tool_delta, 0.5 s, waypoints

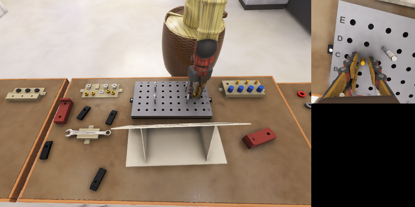R 172 656 528, 0 100 0, -97 0 -24, 23. Base. Camera 709, -3 81 59, 100 4 0

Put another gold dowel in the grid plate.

R495478420500500500500
